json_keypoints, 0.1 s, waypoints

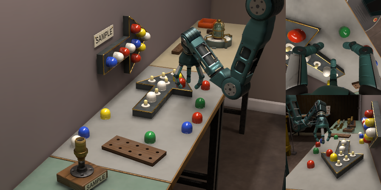R 376 -175 99, 0 -1 -100, -23 97 -1, 61, tips 0 -38 152, 33 19 153, -34 20 153. Base. Camera -32 1691 887, 29 -87 -41, -95 -31 0
{"arm": {"points": [375.1, -174.4, 219.3, 384.7, -214.7, 99.6, 366.5, -136.1, 98.9], "thumb": [0.0, -38.3, 152.4], "index": [33.4, 19.3, 152.7], "middle": [-33.8, 19.5, 152.9]}, "base": [0.0, 0.0, 0.000]}

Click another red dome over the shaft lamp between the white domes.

{"arm": {"points": [320.0, -64.8, 201.5, 338.3, -100.7, 81.4, 301.8, -28.4, 81.5], "thumb": [0.0, -38.2, 152.4], "index": [33.3, 19.6, 152.7], "middle": [-33.9, 19.1, 152.9]}}
